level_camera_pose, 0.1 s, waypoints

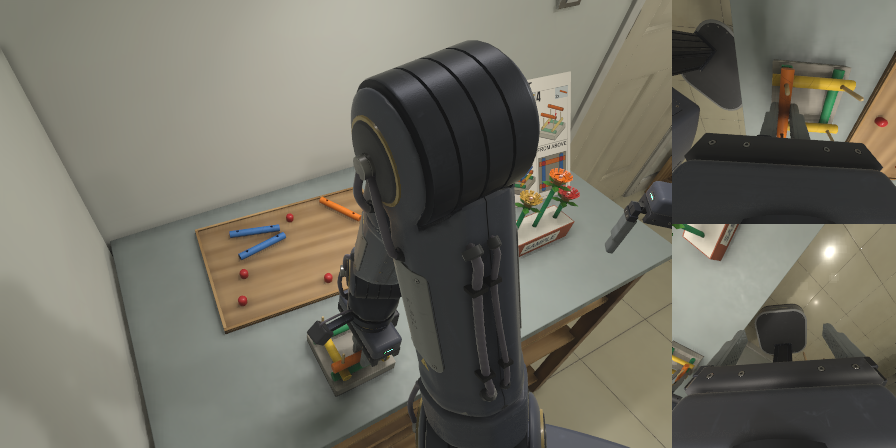R 524 508 439, 0 100 0, 96 0 -28, 110. L 69 667 340, 0 100 0, -45 0 89, 15. Base. Camera 1557, 3 72 69, 100 -4 0
R631627360500600500596500472110 L517667335500600500455500589015 B500500500

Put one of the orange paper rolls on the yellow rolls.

L517667335500600500455500589029
